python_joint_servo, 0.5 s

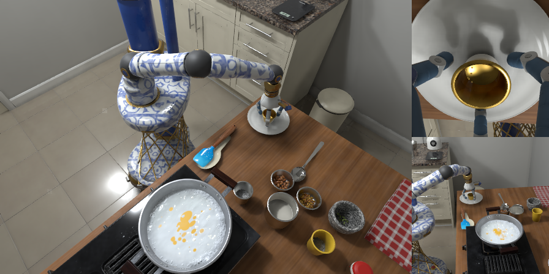R joints -58 64 50 74 125 -59 10, 123 593 30, 4 10 -99, 28 -96 -9, 76, tips 0 -46 146, 39 23 146, -39 23 147. Torso joints 476. Camera 902 328 965, -58 -3 -82, -2 100 -2
arm.servo_j([-1.007, 1.120, 0.871, 1.300, 2.173, -1.036, 0.168])
arm.gripper.move(0.076)
arm.move_thumb(0.000, -0.046, 0.146)
arm.move_index(0.039, 0.023, 0.146)
arm.move_middle(-0.039, 0.023, 0.147)
torso.move(0.476)

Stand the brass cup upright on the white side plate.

arm.servo_j([-1.000, 1.093, 0.890, 1.295, 2.191, -1.067, 0.157])
arm.gripper.move(0.099)
arm.move_thumb(0.000, -0.058, 0.146)
arm.move_index(0.050, 0.029, 0.146)
arm.move_middle(-0.050, 0.029, 0.147)
